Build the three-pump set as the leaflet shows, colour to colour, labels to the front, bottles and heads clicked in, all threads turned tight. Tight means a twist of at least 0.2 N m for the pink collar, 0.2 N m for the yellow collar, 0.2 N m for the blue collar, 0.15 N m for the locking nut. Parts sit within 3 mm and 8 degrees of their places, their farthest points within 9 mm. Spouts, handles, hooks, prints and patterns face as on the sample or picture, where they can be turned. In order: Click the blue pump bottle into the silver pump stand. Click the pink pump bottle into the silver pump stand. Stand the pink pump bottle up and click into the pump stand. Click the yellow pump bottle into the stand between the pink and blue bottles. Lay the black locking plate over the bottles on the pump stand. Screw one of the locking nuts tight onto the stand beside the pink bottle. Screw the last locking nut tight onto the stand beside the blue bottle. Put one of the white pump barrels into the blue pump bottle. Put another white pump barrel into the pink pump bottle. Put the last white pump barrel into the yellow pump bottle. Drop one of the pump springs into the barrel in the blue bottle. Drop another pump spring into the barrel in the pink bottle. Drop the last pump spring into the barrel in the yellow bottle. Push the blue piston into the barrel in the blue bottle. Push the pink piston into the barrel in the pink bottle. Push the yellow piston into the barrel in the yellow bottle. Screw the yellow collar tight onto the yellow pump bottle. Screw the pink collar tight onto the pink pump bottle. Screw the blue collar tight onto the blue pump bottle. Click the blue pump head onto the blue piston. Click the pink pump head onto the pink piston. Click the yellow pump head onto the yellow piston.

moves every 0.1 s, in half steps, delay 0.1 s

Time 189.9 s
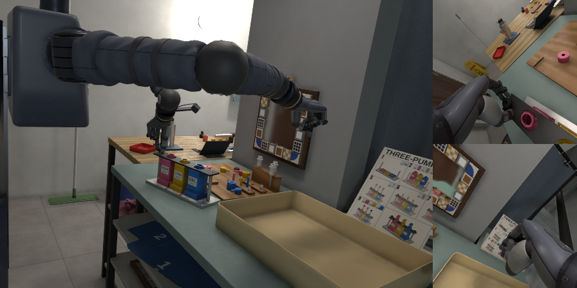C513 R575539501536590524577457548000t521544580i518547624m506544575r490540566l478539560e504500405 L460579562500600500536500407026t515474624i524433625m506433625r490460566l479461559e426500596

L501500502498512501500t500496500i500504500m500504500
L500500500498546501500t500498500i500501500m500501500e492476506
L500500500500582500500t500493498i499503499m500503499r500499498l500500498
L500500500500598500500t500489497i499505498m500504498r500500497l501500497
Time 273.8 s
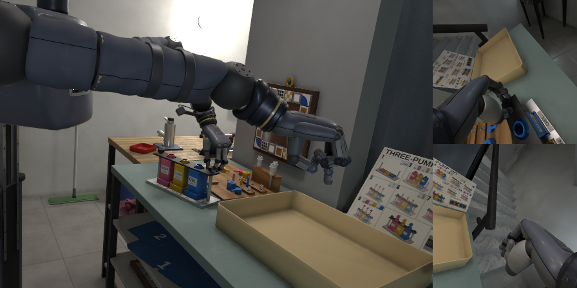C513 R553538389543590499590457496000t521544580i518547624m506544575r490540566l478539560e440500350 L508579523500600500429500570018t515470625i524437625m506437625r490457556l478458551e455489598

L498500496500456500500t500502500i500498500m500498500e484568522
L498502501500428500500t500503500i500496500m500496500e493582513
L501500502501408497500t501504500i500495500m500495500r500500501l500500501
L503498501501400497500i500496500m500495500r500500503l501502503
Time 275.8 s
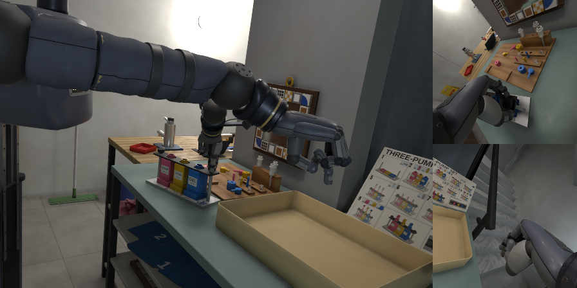C513 R553538389543590499590457496000t521544580i518547624m506544575r490540566l478539560e440500350 L508579523500600500498500400031t515476625i524431625m506430625r490459566l478460559e481504566

L498500501500506500500t500494499i500504500m500505500
L499500503500506500500t500498499i499500500m500501500
L501500502500520500500t500494498i499502499m500502499r500500499
L501500502500556500500t501489497i499504499m500504498r500500497l500500498
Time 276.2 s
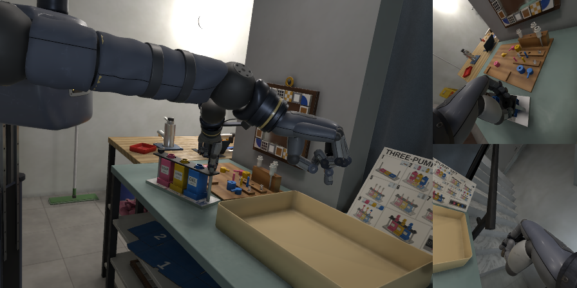C513 R553538389543590499590457496000t521544580i518547624m506544575r490540566l478539560e440500350 L508579523500600500495500400021t515472624i524435625m506435625r490459566l478460559e481504567

L498500501500588500500t501485496i500506499m500505498l501500497e483470536
L499498503500600500500r500500497
L499498503500602500500r500500497l501499498e467466558
L501500502500602500500t499487496m500505498r500500497l500500498
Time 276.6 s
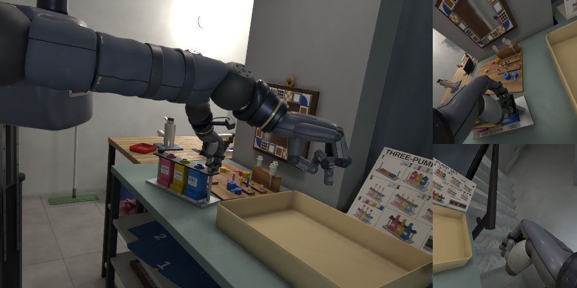C513 R553539389543590499590457496000t521544580i518547624m506544575r490540566l478539560e440500350 L508580523500600500451500413017t516469624i524436625m506437624r490460563l479460557e477499573

L501500502500602500500r500500497l500500498
L501498502499602498500r500500497l500500498e434498582
L501500502497602499500e422514588
L501500502498602501500i499505498r500499498l500499498
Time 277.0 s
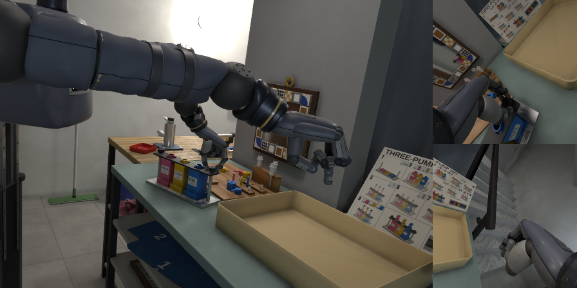C513 R553538389543590499590457496000t521544580i518547624m506544575r490540566l478539560e440500350 L507580523499600501404500471017t516469624i524437625m506437624r490460560l479460554e467495589

L501500502500600500500
L500500500498590501500
L500500500498580501500t499488497r499499499l500499499
L502498499497556499500
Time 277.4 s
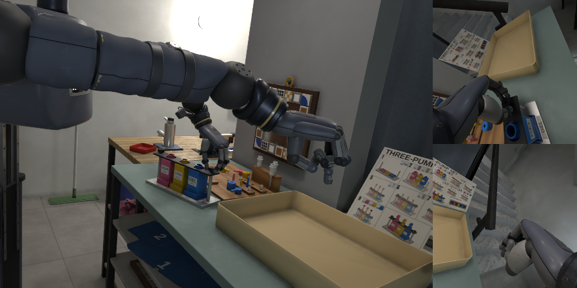C513 R553538389543590499590457496000t521544580i518547624m506544575r490540566l478539560e440500350 L507580523499600501410499543017t516468624i524436625m506436624r490459557l478459552e455494599

hold
Lr500499499
L502498499500500500500
hold
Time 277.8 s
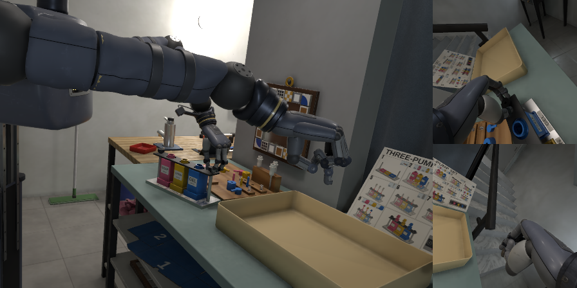C513 R553538389543590499590457496000t521544580i518547624m506544575r490540566l478539560e440500350 L507580523500600500428499570017t516469624i524437624m506436624r490458556l478458551e455489598

Lt500488496m500505499
Lt500494498i500502499m500502499
L502500499499496498500t500501500i500499500m500499500
L499500498500476500500t500501500i500498500m500498500e487544518
L497500499501446502500t500502500i500497500m500497500e484578522
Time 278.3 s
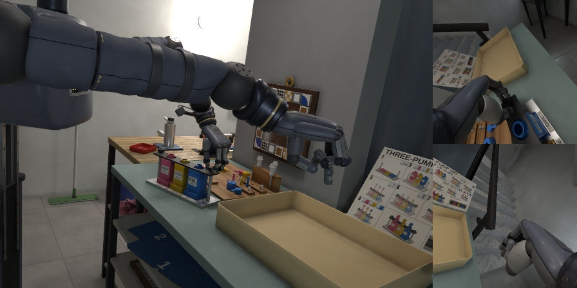C513 R553538389543590499590457496000t521544580i518547624m506544575r490540566l478539560e440500350 L508580523500600500426500567020t516471624i524436624m506436624r490457556l478458551e455489598

L501500502500422500500t500502500i500496500m500496500
L501500502501408497500i500499500
L502500499501400497500t500503500i500499500r500501502l500501501
L501500497502396499500t500503500i500499501r500503503l500500503
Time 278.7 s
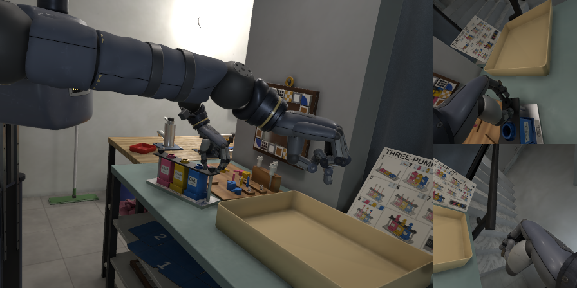C513 R553538389543590499590457496000t521544580i518547624m506544575r490540566l478539560e440500350 L507579523500600500401500514025t516473624i524433624m506432625r490458556l478458551e456503600

L501500497502398499500i500498501r500502506l501502505e569524430
L499502498500398500500m500499501l500501503e567516422
L498500501501398502500i500499500r500500503l501502504e561514418
L498500501503398501500r500500502
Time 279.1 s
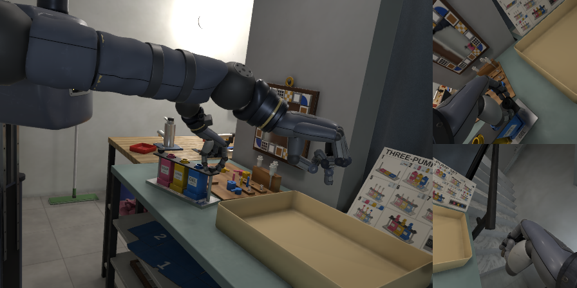C513 R553538389543590499590457495000t521544580i518547624m506544575r490540566l478539560e440500350 L508579523500600499419500441029t515476624i524431625m506431625r490460562l478460556e469508586

L499500498503398501500r500500502l501501503e543514428
L498502496501398502500r500500502e542476429
L499500498501406502500r500500502e535454437
L500498500503444501500
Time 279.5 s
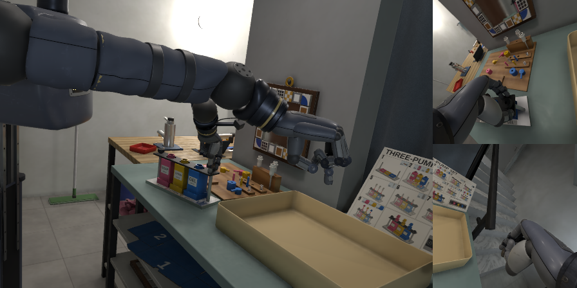C513 R553538389543590499590457496000t521544580i518547624m506544575r490540566l478539560e440500350 L508580523500600500482500402030t515476624i524431625m506430626r490460565l479461559e478509571

Le508484485
L497500504500498500500
L499498503
hold
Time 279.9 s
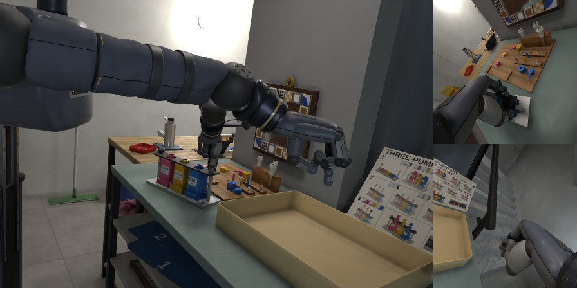C513 R553538389543590499590457496000t521544580i518547624m506544575r490540566l478539560e440501350 L508579523500600501498501400030t515476624i524431625m506430626r490460565l479461559e481505566

hold
Lt500499500m500501500
L499500498500502500500t500495500i500504500m500506500
L499500498500504500500e503488496
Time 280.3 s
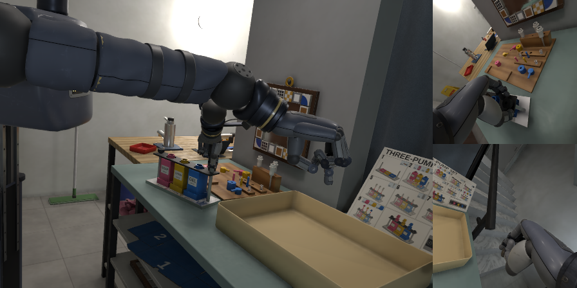C513 R553538389543590499590457496000t521544580i518547624m506544575r490540566l478539560e440500350 L508579523500600500498500400029t516475624i524431625m506431626r490460565l479461559e481504566

L500500500500506500500t499496500i500505500m500505500e502484495
L500500500500512500500t500499500i500501500m500501499e501478497
L500500500500544500500t500494498i499502499m500503498r500499499l500499499
L500500500498582501500t500493498i499502499m500503498r500500497l501500497
